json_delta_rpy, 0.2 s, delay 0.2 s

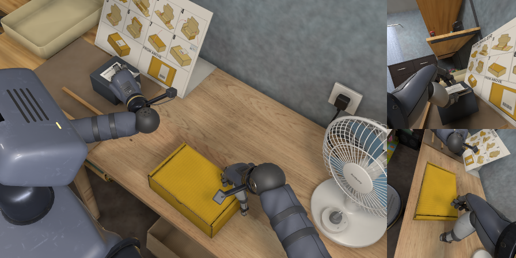R 450 -137 117, -5 -9 -99, 45 89 -10, 80, tips 15 -1 125, 21 95 125, 4 94 126, -12 95 122, -28 95 107. L 571 372 112, 49 62 -61, 1 -71 -71, 25, tips 15 -27 124, 24 -67 125, 6 -67 125, -10 -40 66, -22 -39 60. Base. Camera -30 -393 1116, 46 38 -80, 64 -77 1

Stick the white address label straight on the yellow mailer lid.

{"right": {"grip": 0.83}, "left": {"position": {"x": 0.4, "y": -0.8, "z": -0.4}, "grip": 0.12, "thumb": {"thumb_x": 0.1, "thumb_y": -2.8, "thumb_z": 0.0}, "index": {"index_x": 0.0, "index_y": 3.7, "index_z": 0.0}, "middle": {"middle_x": 0.0, "middle_y": 3.7, "middle_z": 0.1}}}
